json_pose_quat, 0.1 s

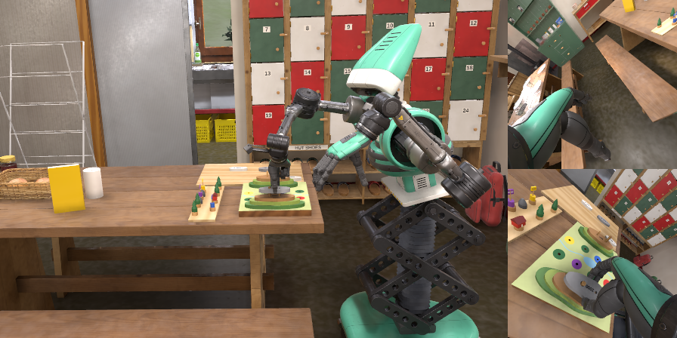R 499 3 95, 0 0 -100, -9 -100 0, 37, tips 15 22 124, 24 72 125, 7 74 125, -10 43 56, -22 42 51. L 374 544 285, -1 0 -100, -100 0 1, 96, tips 15 12 123, 21 -106 124, 4 -106 125, -13 -107 122, -28 -104 102. Base. Camera 626 1753 693, -3 -96 -29, -100 4 -3
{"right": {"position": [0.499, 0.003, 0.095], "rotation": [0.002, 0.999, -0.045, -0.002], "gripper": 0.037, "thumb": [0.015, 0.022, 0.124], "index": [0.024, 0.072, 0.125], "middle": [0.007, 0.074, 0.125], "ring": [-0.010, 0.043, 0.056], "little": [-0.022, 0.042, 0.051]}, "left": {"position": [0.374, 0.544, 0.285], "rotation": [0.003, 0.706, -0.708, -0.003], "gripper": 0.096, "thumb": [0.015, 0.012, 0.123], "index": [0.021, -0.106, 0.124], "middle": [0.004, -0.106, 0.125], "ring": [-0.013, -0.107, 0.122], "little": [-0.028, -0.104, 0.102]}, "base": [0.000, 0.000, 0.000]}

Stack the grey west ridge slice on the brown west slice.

{"right": {"position": [0.499, 0.002, 0.090], "gripper": 0.021, "thumb": [0.019, 0.053, 0.114], "index": [0.022, 0.057, 0.121], "middle": [0.006, 0.058, 0.119], "little": [-0.021, 0.041, 0.051]}}
